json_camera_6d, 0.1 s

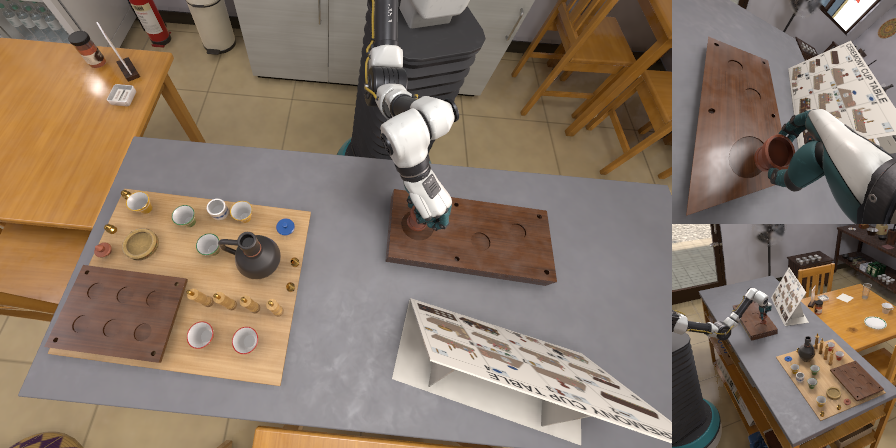R 203 -26 719, -3 40 91, 73 64 -26, 48, tips 15 14 124, 23 77 126, 6 76 125, -10 43 56, -22 41 51. Base. Camera 791, 3 -40 -91
{"arm": {"position": [0.203, -0.026, 0.719], "rotation": [0.687, -0.656, 0.313, 0.726, 0.637, -0.258], "gripper": 0.048, "thumb": [0.015, 0.014, 0.124], "index": [0.023, 0.077, 0.126], "middle": [0.006, 0.076, 0.125], "ring": [-0.010, 0.043, 0.056], "little": [-0.022, 0.041, 0.051]}, "base": [0.000, 0.000, 0.000]}

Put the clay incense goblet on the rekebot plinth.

{"arm": {"position": [0.204, -0.026, 0.719], "rotation": [0.687, -0.656, 0.313, 0.726, 0.638, -0.258], "gripper": 0.033, "thumb": [0.016, 0.032, 0.121], "index": [0.023, 0.067, 0.124], "middle": [0.006, 0.069, 0.123], "ring": [-0.010, 0.042, 0.056], "little": [-0.021, 0.041, 0.051]}, "base": [0.002, 0.016, -0.010]}
